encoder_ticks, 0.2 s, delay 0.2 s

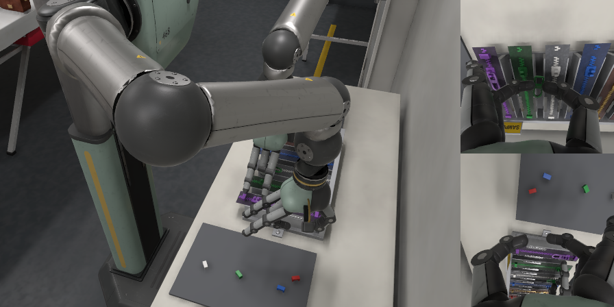R joints 102 45 -116 110 -72 4 -43, 482 -246 102, -4 0 -100, -96 -28 4, 26, tips 0 -23 129, 23 102 129, 0 21 131, -23 102 129. L joints 93 2 -107 107 -71 -4 98, 380 -65 74, 2 -4 -100, 12 99 -4, 10, tips 0 17 129, 23 -91 139, 0 -11 131, -23 -90 138. Torso joints 799. Base. Camera 511 -760 761, -23 70 -67, 95 31 0
3208,2557,729,3294,1230,2092,1556,26,0,-23,129,23,102,129,0,21,131,-23,102,129,3103,2066,827,3269,1246,1999,3164,10,0,17,129,23,-91,139,0,-11,131,-23,-90,138,799,0,0,2048

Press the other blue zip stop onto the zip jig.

3158,2683,706,3256,1267,2039,1615,27,0,-23,129,23,103,129,0,21,131,-23,102,129,3082,2018,836,3188,1240,2014,3211,0,0,14,128,23,-96,135,0,-7,129,-23,-90,138,799,0,0,2048
